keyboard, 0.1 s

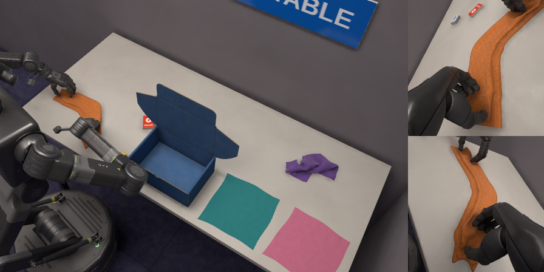R -454 1476 1066, 0 100 0, -9 0 100, 42, tips 15 19 124, 21 75 125, 4 75 125, -13 76 121, -28 78 109. L -612 1475 1310, 0 100 0, -100 0 1, 41, tips 15 -19 125, 21 -75 125, 4 -75 125, -12 -76 122, -27 -78 109. Base. Camera 2297, 3 81 59, 100 -4 0

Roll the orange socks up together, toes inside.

R> r2 s1 z8 L> a1 r2 z9
